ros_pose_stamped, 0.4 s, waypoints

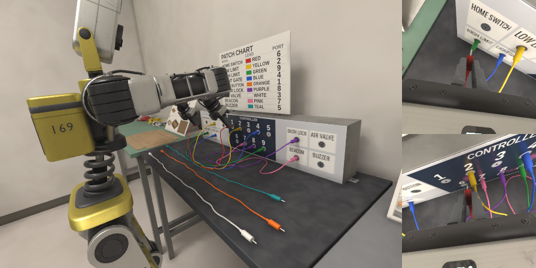R 583 71 156, 57 -6 -82, -9 -100 0, 13. L 555 370 135, 55 16 -82, 28 -96 0, 12. Base. Camera -5 -661 371, 48 84 -26, 85 -52 -12
right_pose: {position: {x: 0.5829, y: 0.0708, z: 0.1562}, orientation: {x: 0.953, y: -0.042, z: 0.299, w: 0.016}}
right_gripper: {position: 0.0126}
left_pose: {position: {x: 0.5547, y: 0.3696, z: 0.1350}, orientation: {x: -0.944, y: -0.133, z: -0.298, w: 0.043}}
left_gripper: {position: 0.0123}
base: {forward: 0.0000, left: 0.0000, turn_left: 0.000}

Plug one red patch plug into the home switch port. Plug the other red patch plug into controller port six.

right_pose: {position: {x: 0.6009, y: 0.0872, z: 0.0751}, orientation: {x: 0.954, y: -0.001, z: 0.300, w: 0.002}}
right_gripper: {position: 0.0003}
left_pose: {position: {x: 0.5864, y: 0.3700, z: 0.1342}, orientation: {x: -0.953, y: -0.031, z: -0.302, w: 0.008}}
left_gripper: {position: 0.0000}
base: {forward: 0.0001, left: 0.0000, turn_left: 0.000}
